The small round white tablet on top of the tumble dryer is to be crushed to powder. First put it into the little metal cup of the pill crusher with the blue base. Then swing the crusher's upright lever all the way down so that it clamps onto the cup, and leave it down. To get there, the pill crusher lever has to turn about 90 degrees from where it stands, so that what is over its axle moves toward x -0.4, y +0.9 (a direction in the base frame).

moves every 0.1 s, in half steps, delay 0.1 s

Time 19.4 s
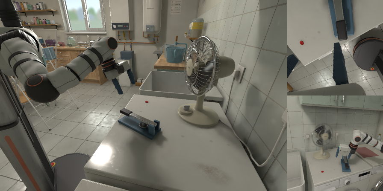C527 R476568394532595498448516416096e426539343

hold
hold
hold
hold
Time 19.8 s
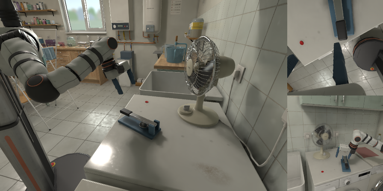C527 R476568394532595498448516416096e426539343

hold
hold
hold
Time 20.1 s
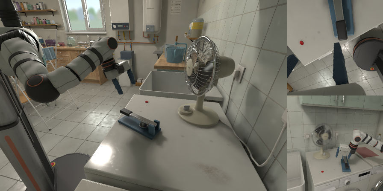C527 R476568394532595498448516416096e426539343

hold
hold
hold
hold
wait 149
done
